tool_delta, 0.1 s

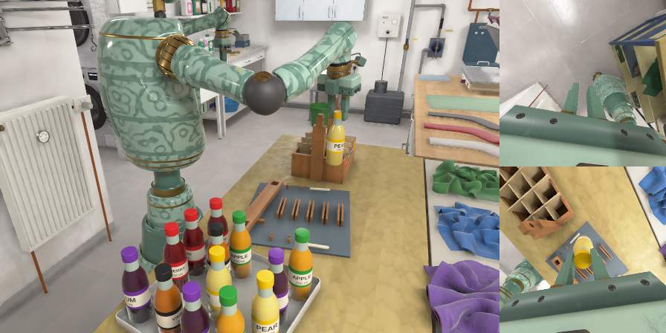R 251 303 997, 11 99 12, 73 0 -69, 28. L -135 280 1826, 0 100 0, 42 0 -91, 16. Base. Camera 1440, -1 42 91, 100 2 0

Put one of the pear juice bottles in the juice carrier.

R554480499501501493490 L499500500500500500500 B500500500
